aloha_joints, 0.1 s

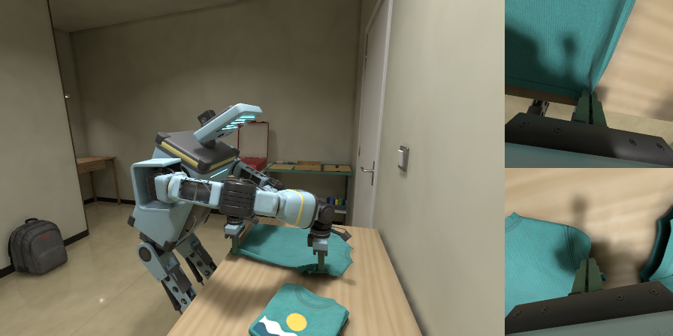R joints 121 20 -111 69 -81 68 -132, 621 -135 826, 5 3 -100, -1 -100 -3, 2. L joints 95 -4 -92 110 68 -96 112, 276 -100 811, -1 -3 -100, 0 -100 3, 3. Torso joints 390. Base. Camera 630 -934 1346, -31 93 -20, 95 31 -2
[1.654, -0.067, -1.600, 1.919, 1.181, -1.671, 1.962, 0.02, 2.110, 0.344, -1.944, 1.208, -1.412, 1.194, -2.301, 0.02, 0.390, 0.000, 0.000, 0.000]

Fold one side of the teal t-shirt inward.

[1.655, -0.021, -1.576, 1.988, 1.168, -1.654, 1.972, 0.01, 2.147, 0.315, -1.955, 1.231, -1.438, 1.219, -2.244, 0.03, 0.390, 0.000, 0.000, 0.000]
